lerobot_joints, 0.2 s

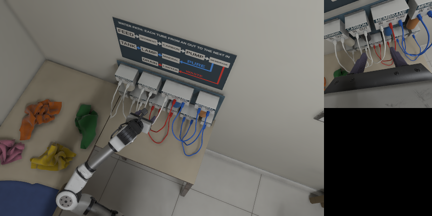R joints -82 109 59 111 82 69 -29, 749 108 362, 71 -13 -69, -19 -98 0, 66. Torso joints 546. Base. Camera 302 -85 1535, 39 10 -91, 24 -97 -1
{"j1.pos": -82.2, "j2.pos": 108.7, "j3.pos": 59.2, "j4.pos": 111.4, "j5.pos": 81.8, "j6.pos": 68.7, "j7.pos": -29.3, "grip.pos": 60, "t1.pos": 546.1, "forward.pos": 0.0, "left.pos": 0.0, "turn_left.pos": 0.0}

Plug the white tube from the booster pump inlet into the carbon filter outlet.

{"j1.pos": -81.6, "j2.pos": 108.3, "j3.pos": 59.8, "j4.pos": 110.6, "j5.pos": 81.7, "j6.pos": 68.6, "j7.pos": -28.3, "grip.pos": 96, "t1.pos": 546.2, "forward.pos": -0.1, "left.pos": 0.0, "turn_left.pos": 0.0}
